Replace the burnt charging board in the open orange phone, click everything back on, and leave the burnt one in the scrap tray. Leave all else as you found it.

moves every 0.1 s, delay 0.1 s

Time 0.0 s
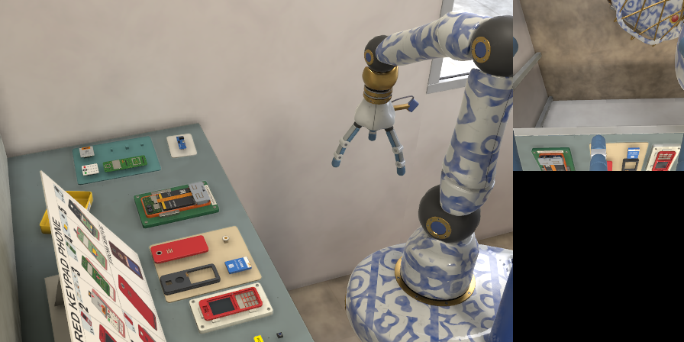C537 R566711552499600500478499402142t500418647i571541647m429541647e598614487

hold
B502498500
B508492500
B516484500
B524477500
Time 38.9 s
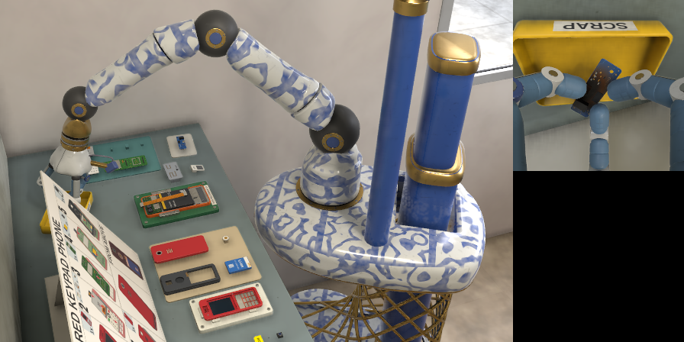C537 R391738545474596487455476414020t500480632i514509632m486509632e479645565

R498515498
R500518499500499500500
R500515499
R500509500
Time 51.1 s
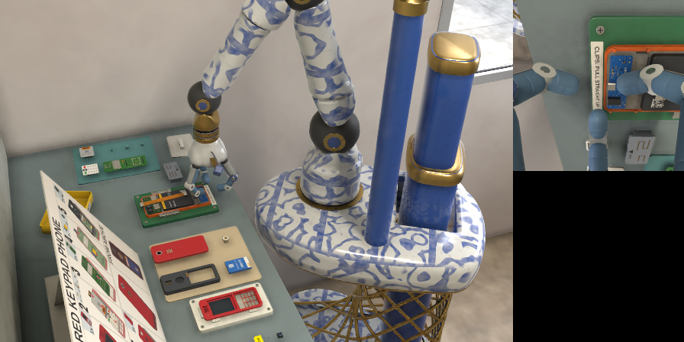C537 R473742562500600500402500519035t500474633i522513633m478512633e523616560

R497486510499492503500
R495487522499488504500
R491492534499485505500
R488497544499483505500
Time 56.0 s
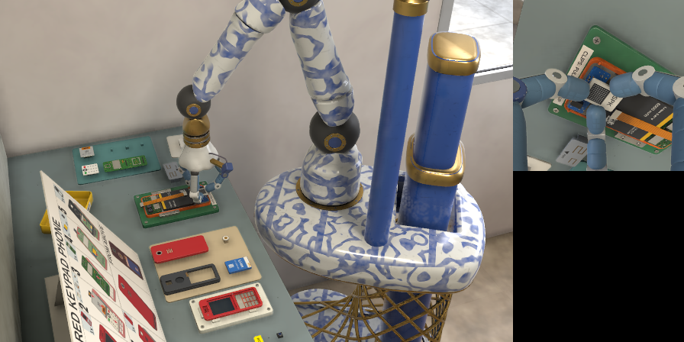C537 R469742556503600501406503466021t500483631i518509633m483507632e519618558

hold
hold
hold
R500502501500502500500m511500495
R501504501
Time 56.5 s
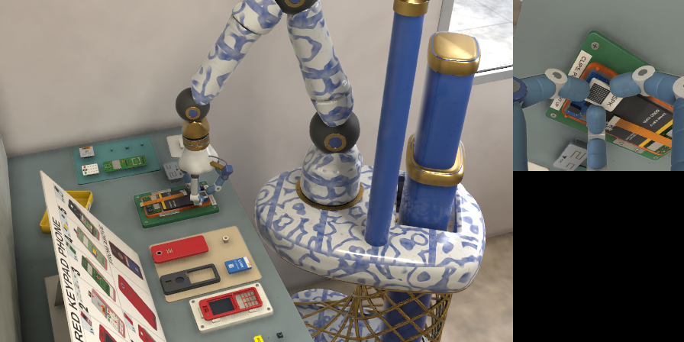C537 R469742556503600501406503466021t500483631i518509633m484507632e518618558

R501505500500501500500
R500504500500501500500
R500502500
Rt500502499i491496495m508499497
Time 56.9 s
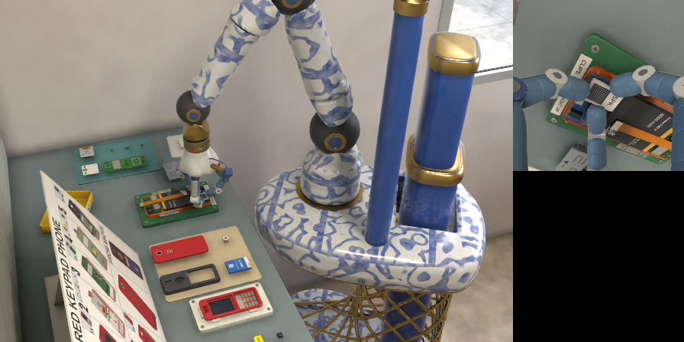C537 R469744556503600501405504468021t500483631i518509633m484507632e517618558

Rt500501500i497499499m503500499
Rt500499500i501500500m499500500
Rt500498500i501501500m499501500
Rt500497500i502501500m498501500
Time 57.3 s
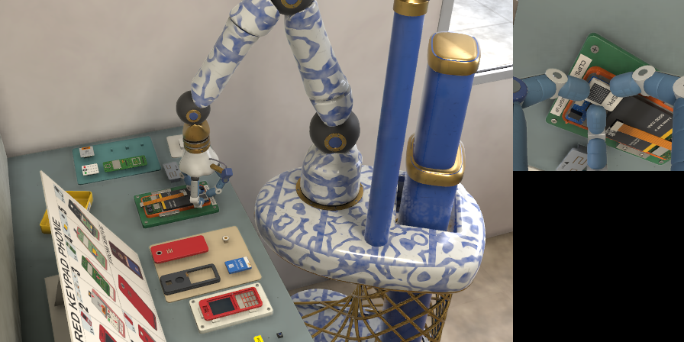C537 R469744556503600501405504468021t500483631i519509633m483507632e517618558

Rt500497500i503502500m497502500
Rt500495500i504503500m495504500
Rt500495501i502502500
Ri501502500m497503500
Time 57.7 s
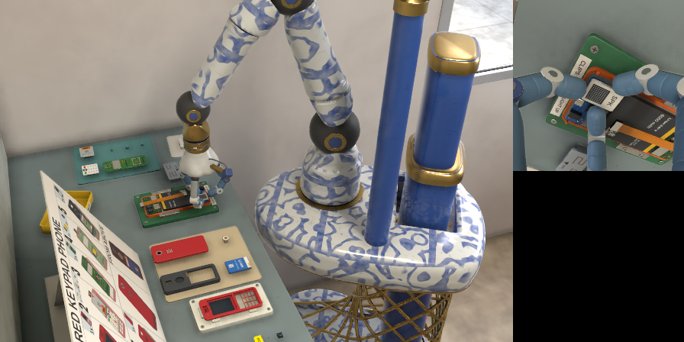C537 R469744556503600501405504468030t500478632i522511633m480510632e517618558

hold
Rm500501500
Rt500499500
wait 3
R500494500
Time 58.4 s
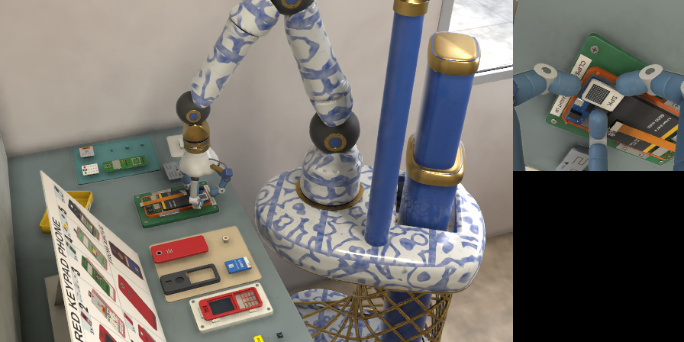C537 R469744556503600501405504468034t500475632i522513633m478512632e517618558

R500490500t500503500i497499499m502499500
R499493500t500509500i492496499m507496500
R497498500500500501500t500502499i497498498m502499499
R496501499t500507496i490494494m510494494
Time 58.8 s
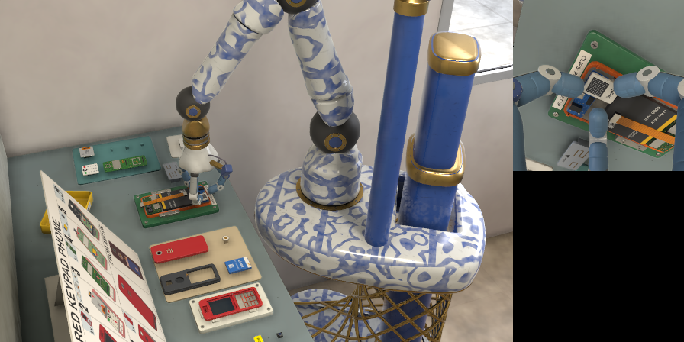C537 R468742556503600501405503468024t500480632i517510632m482510632e519618558

R496502499499500502500t500501500i498499500m503499500
R496502499i498499502
R497502499499500502500t500501502i499500503m501500503
R498503499t500503501m502499501
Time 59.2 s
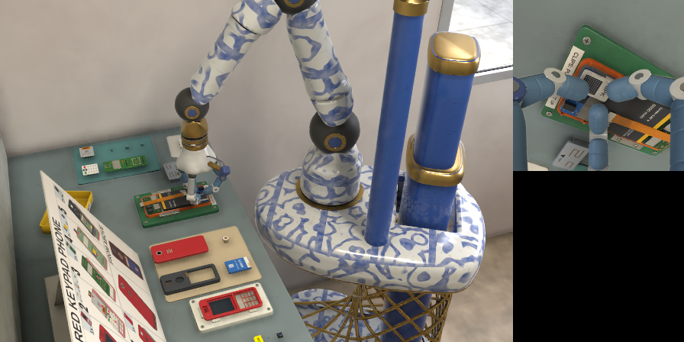C537 R467742555501600500405501468019t500482632i515509632m485509632e518618558

R499506500t500502500i499499500m501499500
R500509500t500508496i489494493m511494493
R501511500t500514491i481489485m519489485
R501511500t500513492
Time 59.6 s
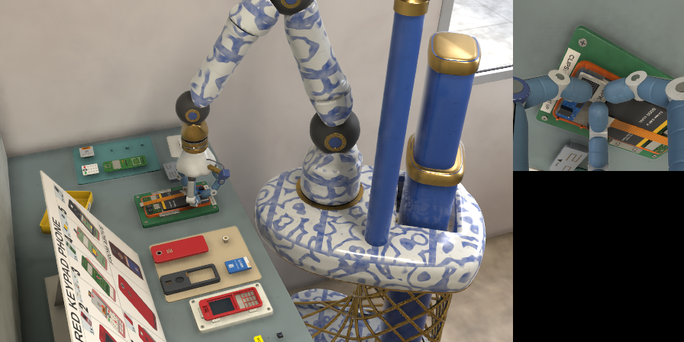C537 R467745555500600500405500468001t500490627i507504627m492503627e516619559

R500509500t500507497i488493492m512494492
Rt500504500i492495496m508497497
Rt500503501i494496498m506498498
R500504500t500501502i496497499m504499500
R500500500i497498500m503500500
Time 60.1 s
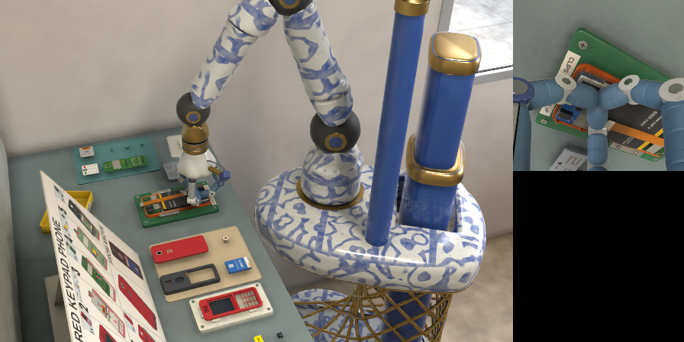C537 R467745555500600500405500468000t500491627i506504627m494503627e516619559

R500496500t500498503i500500501m500501502
R500491500t500493503i506503502m494505503
R500486500t500491503i510506503m490507504
R500485501t500492502i509505503
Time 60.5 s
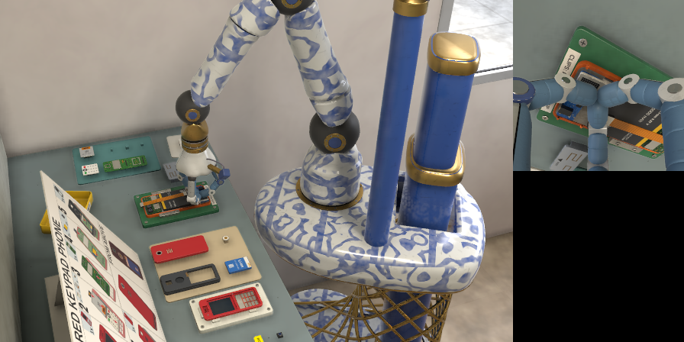C537 R467742555500600500405500468006t500487631i509505630m491505630e519618558

R500491500
R499497500t500498501
hold
hold
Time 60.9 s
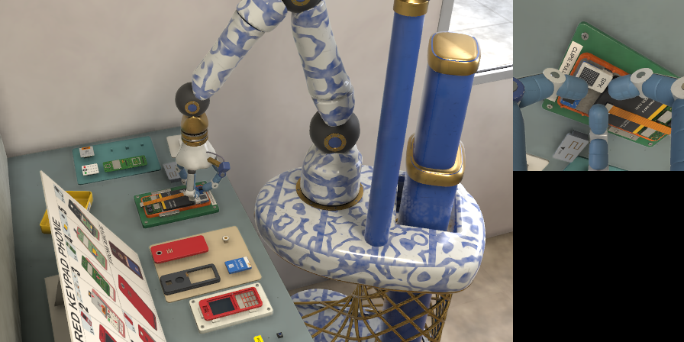C537 R466739555500600500405500468021t500481632i516509632m484509632e521617558

R496500500500495500500t500499500i502501500m498501500
R490500500500491500500
R484500501500487500500t500499500
R480500501500484500500
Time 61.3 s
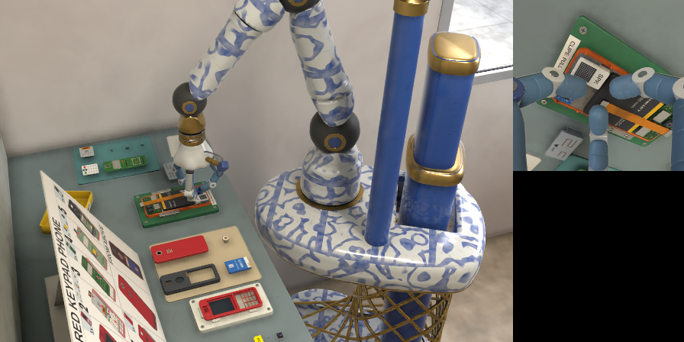C537 R464739555500600500408500460024t500480632i518510632m482510632e518618559

R476501501500483500500
R473501502500483500500
R475502502500483500500
R479503501500483501500
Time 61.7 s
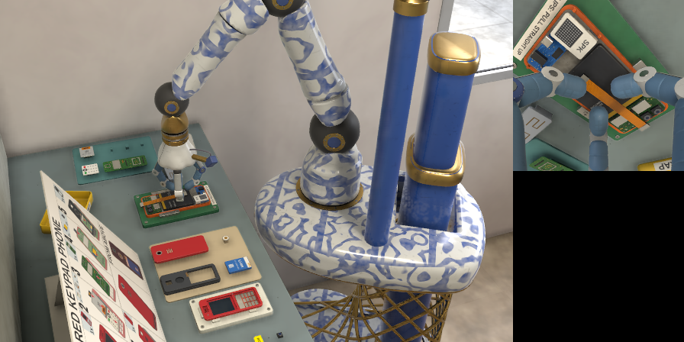C537 R455739556501600500419500441025t500480633i518510632m482511632e512620560

R486503500500486501500
R491503501500489501500
R495502500
R499501500500498500500
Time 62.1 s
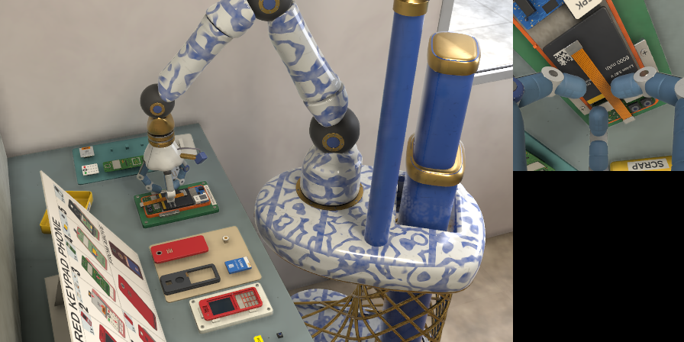C537 R448741556500600500435500424025t500480633i518510632m482511632e506623562

hold
hold
R500504500
R500507500
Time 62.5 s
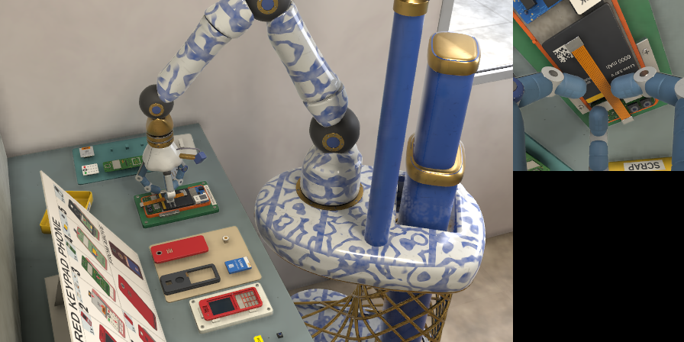C537 R448741556500600500435500424025t500480633i518510632m482511632e505623562

R500508500
R501506500
R501504500
R500501500
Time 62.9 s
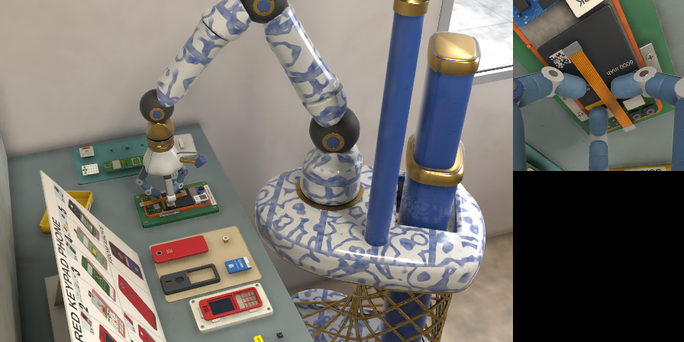C537 R448744556501600500435500424025t500480633i518510632m482511632e504624562

hold
Rt500503500i498499500m502499500
Rt500505500i493496500m507496500
Ri492495500m508495500
Rt500504500i496498500m504498500
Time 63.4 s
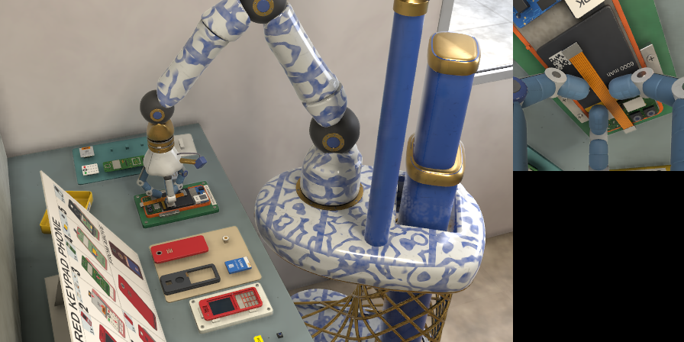C537 R448744556500600500435500424015t500484632i513508633m487508632e504624562

Rt500504500i498499500m501499500
Ri500501500m499501500
Rt500499500i499500500m501500500
Rt500500499i497498499m503499499
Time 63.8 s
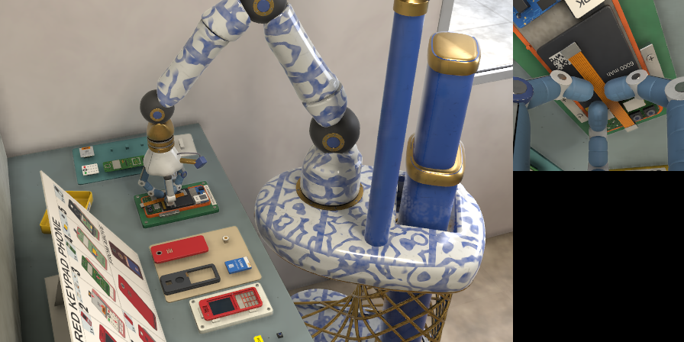C537 R448744556500600500435500424012t500486633i513508633m487507633e504624562

Ri497498498
hold
hold
R500498500
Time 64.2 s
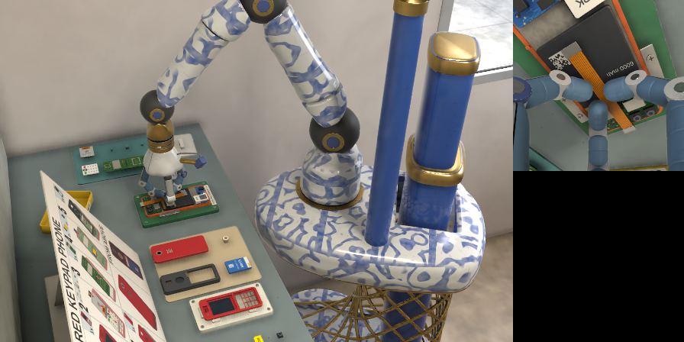C537 R448744556500600500435500424011t500485632i512507633m488506632e504624562

R500495500
R501491500
R504490501
R514492504
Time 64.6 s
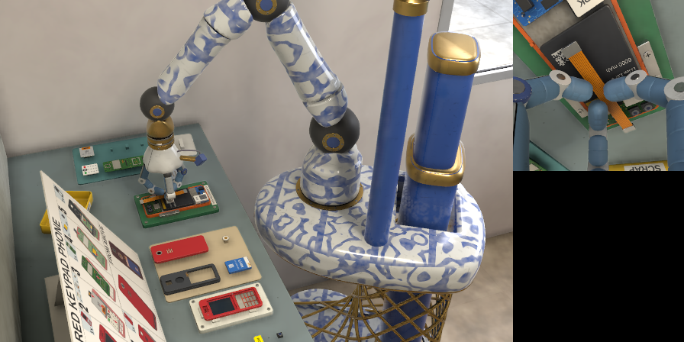C537 R448741556500600500435500424011t500485632i512507633m488506632e506623562

R522496507
R519502506500501500500
R510506503
hold
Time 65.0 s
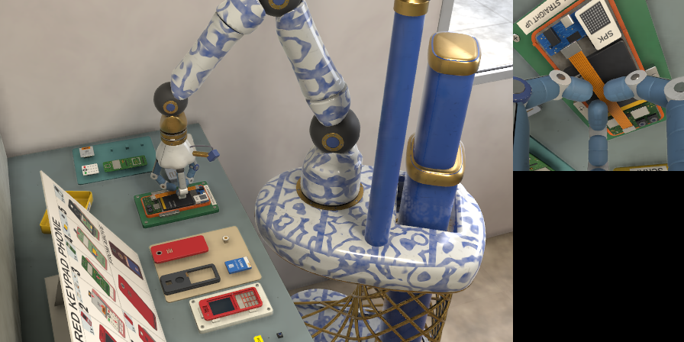C537 R455742558500600500435500424011t500485632i512507633m488506632e511621562

R501501500
hold
hold
R500503500
R500506500
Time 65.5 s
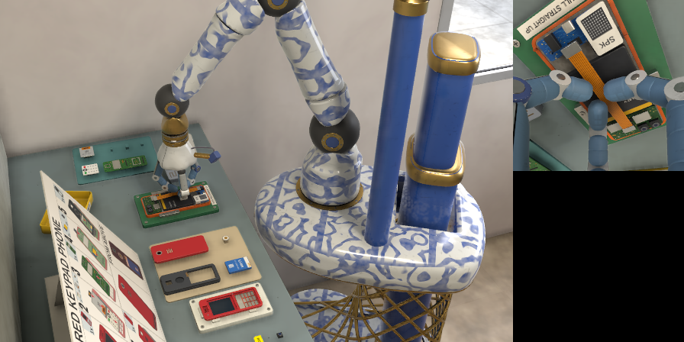C537 R456742558500600500435500424011t500485632i512507633m488506632e511621562

R500506500
R500504500
R501502500
hold
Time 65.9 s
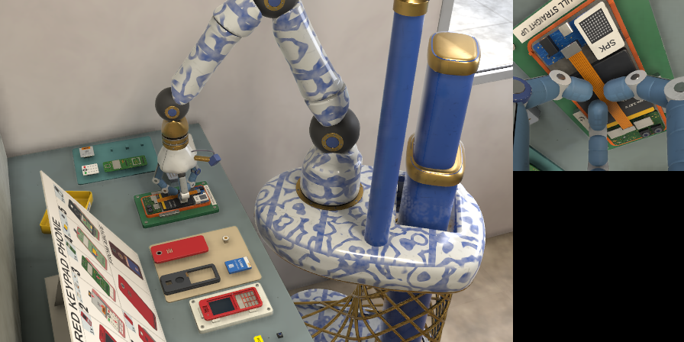C537 R456744558500600500435500424011t500485632i512507633m488506632e509621562

Rt500500499i499500499m500500499
Rt500497500i503502500m497502500
R500500500t500495500i505503500m495504500
Rt500495501m495504501
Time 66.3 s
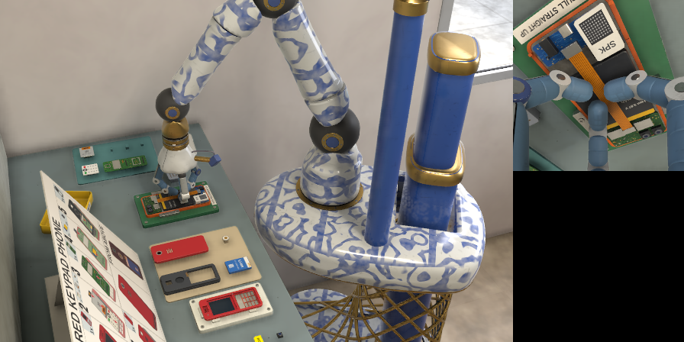C537 R456744558500600500435500424014t500484632i513508632m487507632e509621562

hold
Rm498501500
R500500500
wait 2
R500496500
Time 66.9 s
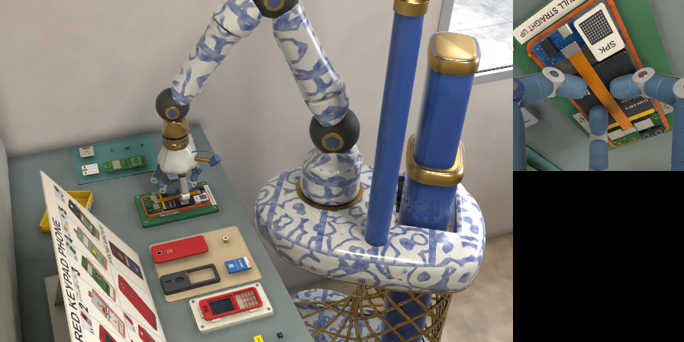C537 R456744558500600500435500424023t500480633i517510632m483510632e509621562

R500492500t500503500i498499500m502499500
R498494499t500505500i496497500m504498500
R496499498t500505500
R495502497t500504500i496497500m504497500
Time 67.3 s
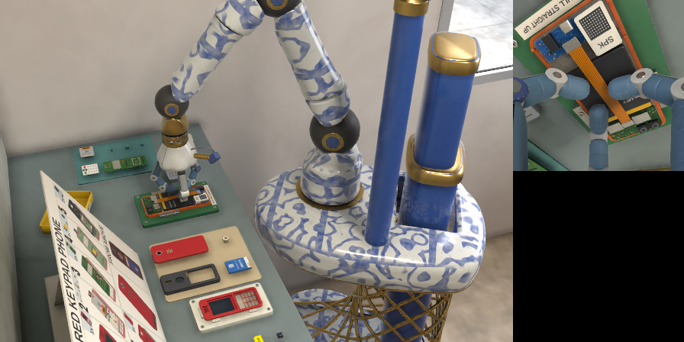C537 R455743558500600500435500424016t500484633i514508633m485509632e510621562

R496502497t500504500i496498500m504497500
R498503499t500504500i496498500m504497500
R499506500t500501498i497499498m503499498
R500509500t500507495i489494492m511494492
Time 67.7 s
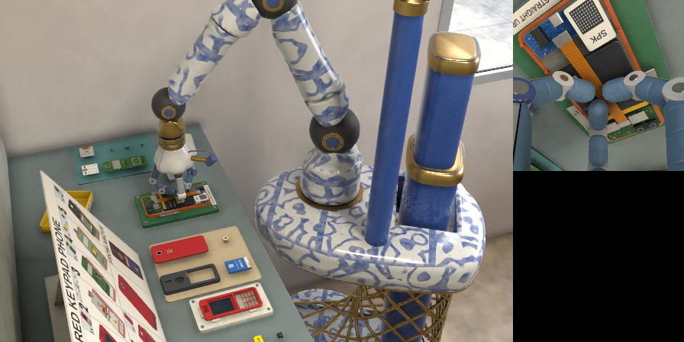C537 R454744557500600500434500424007t500489632i510506632m490506632e508622562

R501511500t500501499i498499499m502499499
R501511500t500505499i494496497m507496497
R500510501t500508496i488493492m512494492
Rt500512493i483490487m517491487
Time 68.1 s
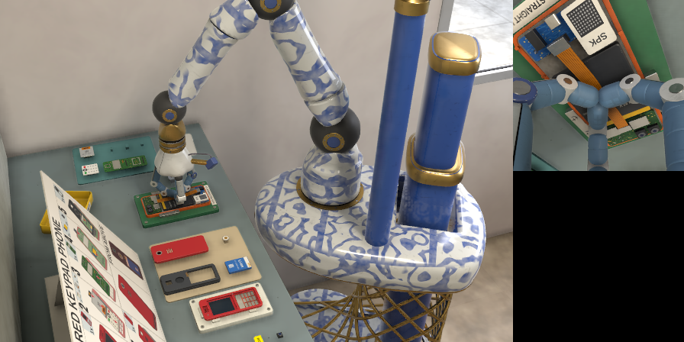C537 R454745557500600500435500424000t500492628i507505628m494503628e507622562

R500509500m515492488
R500505500t500511494i484490488
R500501500i485490488m514492489
R500497500t500504497i492494493m507496494
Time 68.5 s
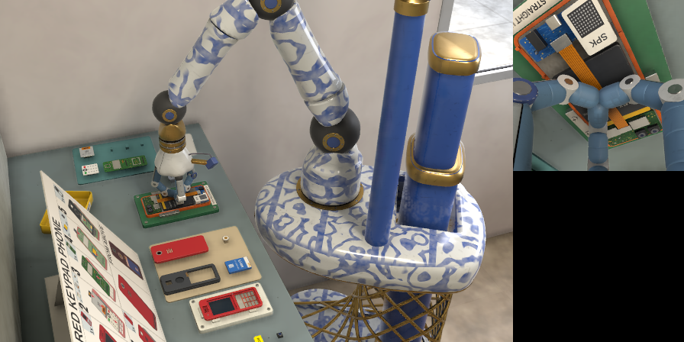C537 R454745557500600500435500424000t500493629i506504629m494503629e507622562

R500492501t500491503i505502500m494504501
R500486501t500483504i515508503m485510503
R500484500t500482505i516509504m484510504
R500489500t500488502
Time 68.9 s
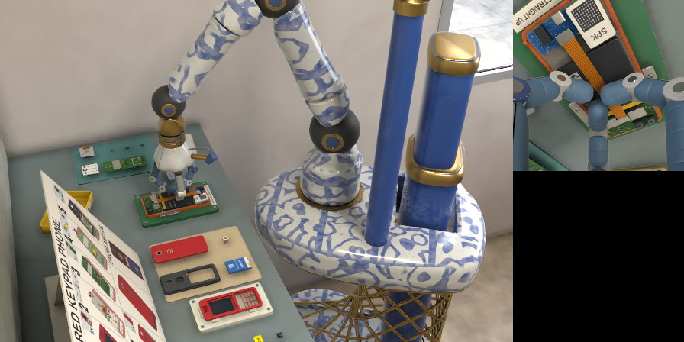C537 R454740557500600500435500424022t500479632i516509631m484509631e511621562

hold
hold
hold
R500499501500501500500t500501500i499500500m501500500
R500496504500504500500t500496500i504502500m496503500
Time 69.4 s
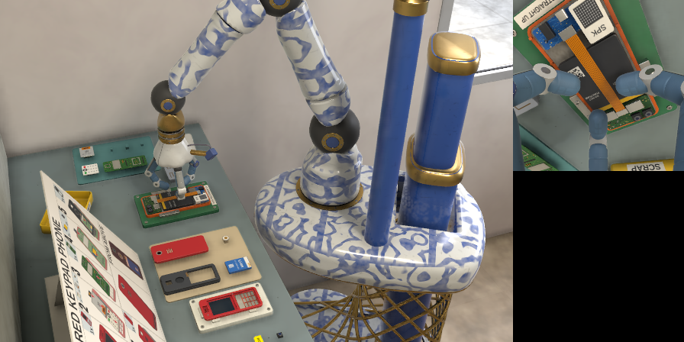C537 R454739557500600500434500424035t500474633i522513633m478512632e512620562

R500492508500507500500t500492503i509505504m491505505
R500492517500510500500t500488508i514508511m486508511
R499494526501512500500t500484513i516509513m487507512
R499497534501513500500t500483511i516509510m484509510
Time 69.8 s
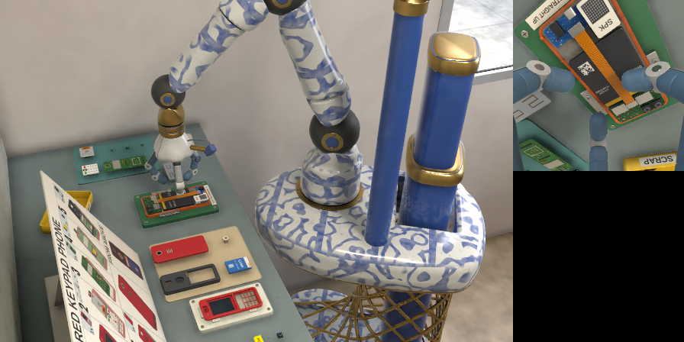C537 R454736562500600500426500433056t500465638i532518640m468518640e514620563

R499499538500513500500t500484506i513507504m487508505
R500501540500513500500i508505501
R500502539500513500500
R500505534501514500500t500497500
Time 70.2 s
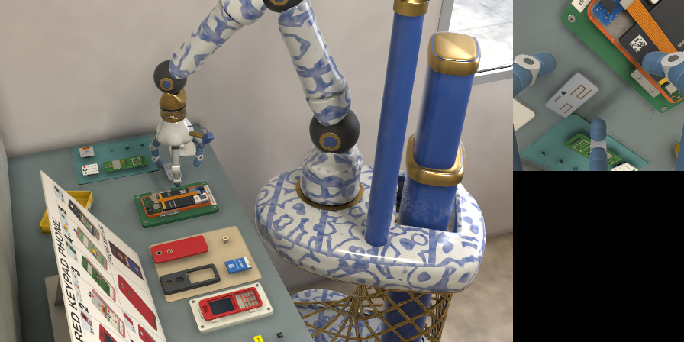C537 R454736576500600500416500446088t500448647i546526647m454526647e513620566

R500508526501513500500t500498500
R500509517501511500500
R500508510500509500500
R500505504
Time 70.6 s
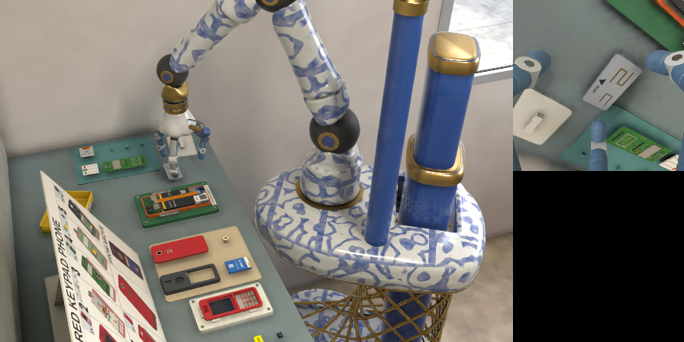C537 R454739589500600500406500465093t500445647i547527646m453527647e510622570

R500502501
hold
hold
R499502500
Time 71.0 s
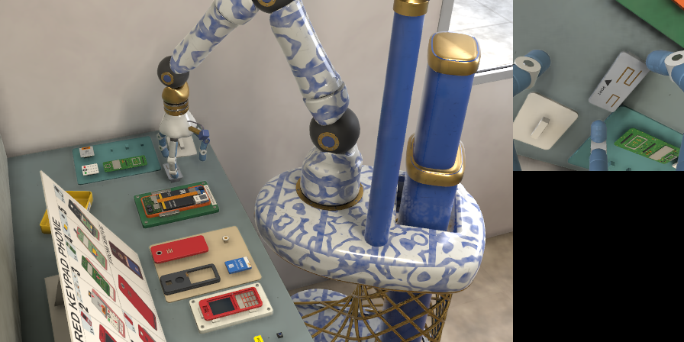C537 R454740589500600500406500467093t500445647i547527646m453527647e509622571

R499506500
R500510500
R501512499
R500509499
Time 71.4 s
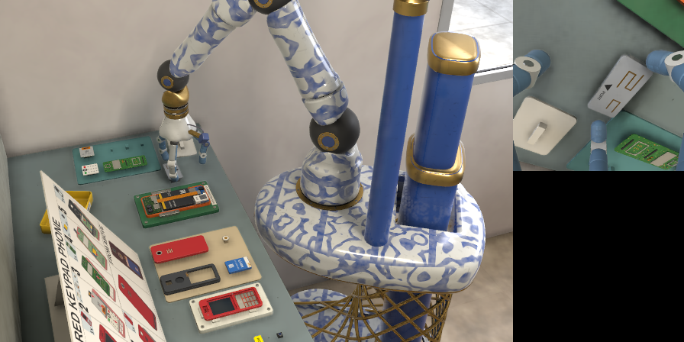C537 R453744589500600500406500467093t500445647i547527646m453527647e507624571

R500506500
hold
hold
Rt500503500i497498500m502498500
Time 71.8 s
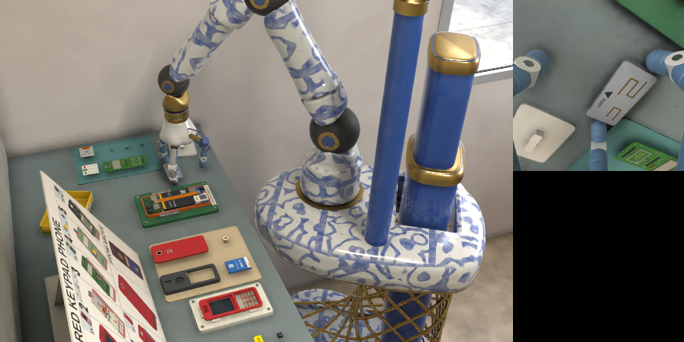C537 R453746589500600500406500467093t500445647i547527646m453528647e506624572

Rt500505500i495497500m504497500
hold
Rt500505500i496497500m504498500
Rt500505500i496497500m504498500
Ri496498500m504498500
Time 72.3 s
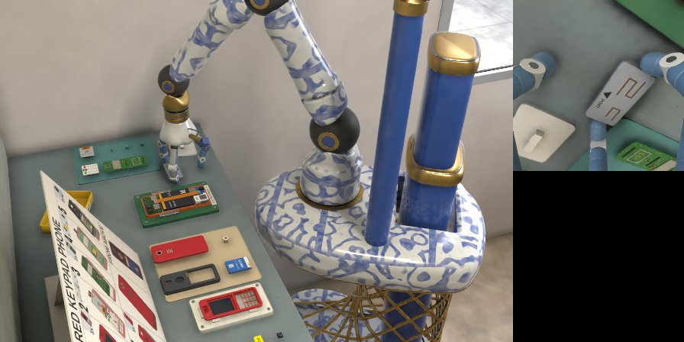C537 R453746589500600500406500467082t500451647i543524646m456525647e506624572

Rt500501500
Rt500504499i492496499m508496499
Rt500508499i486493498m514493498
Rt500509499i485492498m515492498
Rt500498500i498501500m504500500
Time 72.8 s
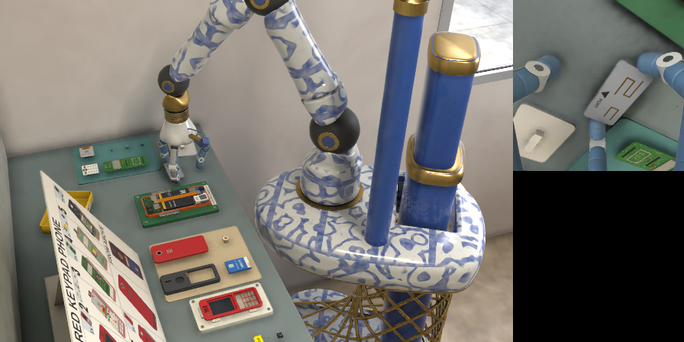C537 R453746589500600500406500467076t500456646i541521646m457523646e506624572

Rt500495501m504502500
Ri498504500m505503500
Ri496504500m506502500
Ri494503500
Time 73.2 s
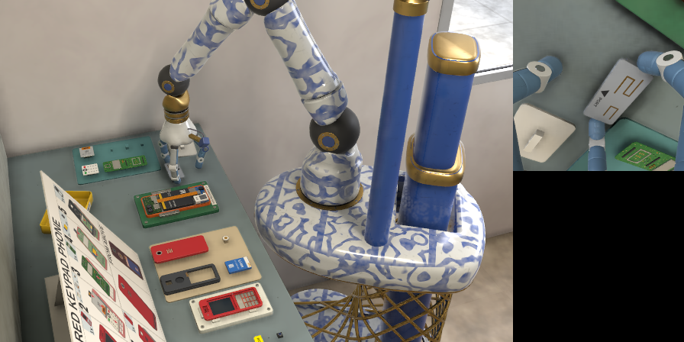C537 R453746589500600500406500467078t500455647i543522647m458523647e506624572

Rm506500500
Ri493500500m507500500
Ri493499500
R500498500i492498500m508499500
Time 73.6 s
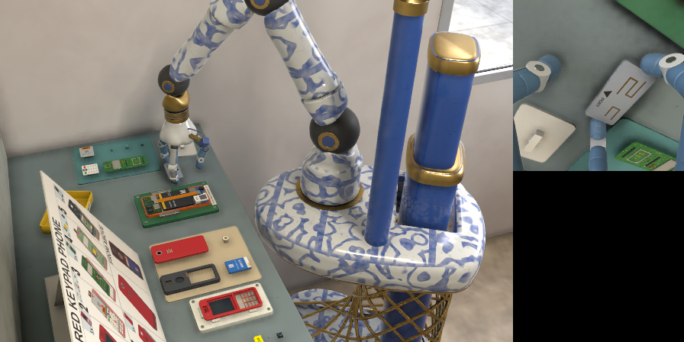C537 R453746589500600500406500467079t500455647i543525647m458524647e506624572

R500494500i491498500
R501487498i491497499m509498499
R504479494i490497499
R509477486m510498499
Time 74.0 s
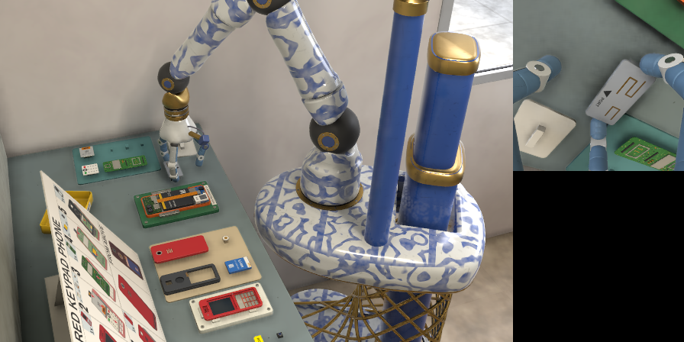C537 R454743589500600500406500467079t500455647i542525647m458524647e508623571

R519484473i489497499
R525491463m511497499
R528496459i488497498m511497498
R526500461500500500500i488497498m512497498
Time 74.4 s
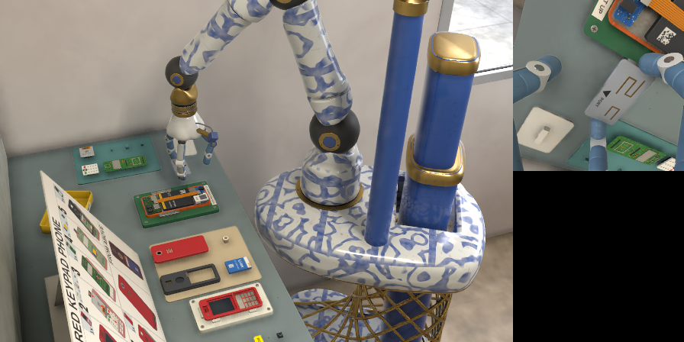C537 R462736576500600500406500467078t500455647i542524647m458524647e521617563

R522504468i487497498
R517506476i487497498m513498498
R510507485
R505506491i486497498m514498498
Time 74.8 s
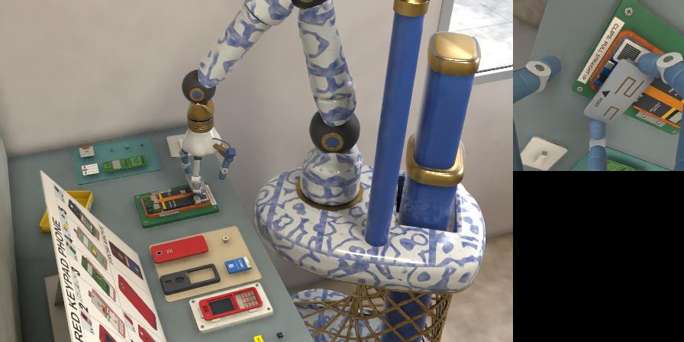C537 R470737564500600501406500467077t500455647i542523647m458523647e526616560

hold
Ri485498498m515498498
hold
hold
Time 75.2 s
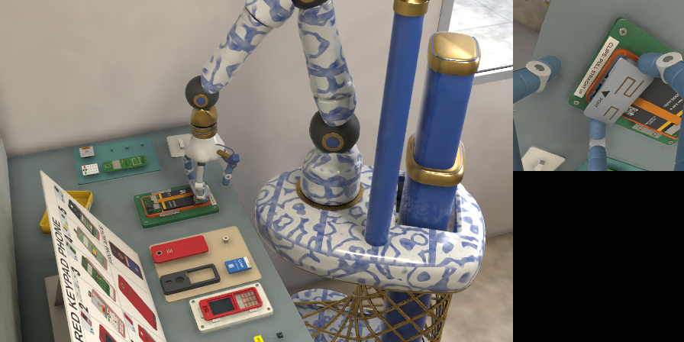C537 R472739562500600500406500467077t500455647i542523647m458523647e525616560

R500503500500501500500i484498498m516498498
R501506500499502500500
R500506500i483498498m517498498
R500505500t500496500i486500498m514499498
R500503500t500491500i491503499m509503499
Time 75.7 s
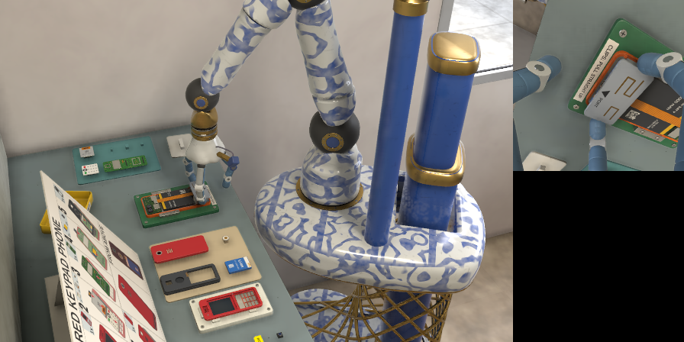C537 R472741562500600499405500469077t500455647i542523647m458523647e523616560

Rt500489500i494505499m506504499
R501500500i496505500m505505500
Ri497504500m503504500
Rt500499500i498504500m502504500
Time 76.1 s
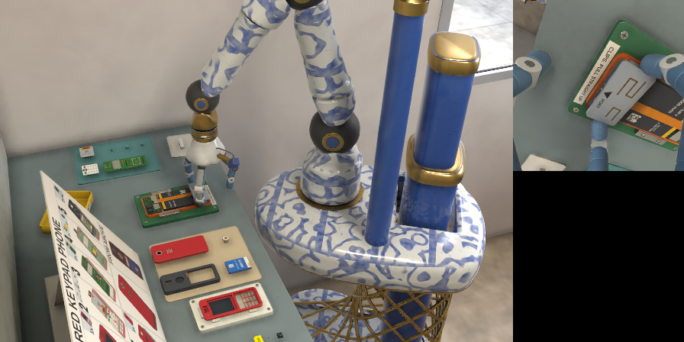C537 R472742562500600499405500468088t500444647i542526647m458527647e523616560

Ri499504500m501503500
Ri500504500m500503500
Ri501503500m499503500
Ri502502500m498502500
Ri502501500m498501500
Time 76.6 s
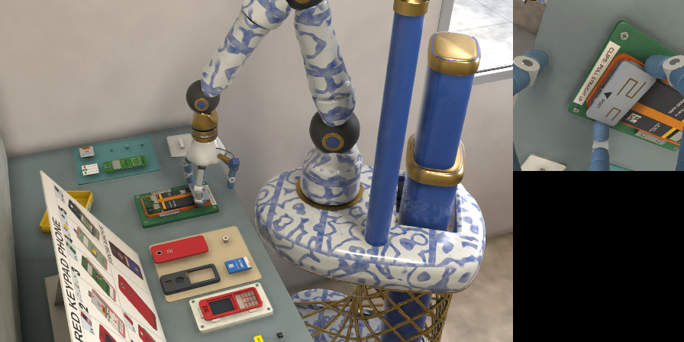C537 R472742562500600499405500469091t500444647i543530647m456529647e523616560

Ri504499500m497500500
R500500500i504498500m496499500
Rm496498500
Ri502499500
hold
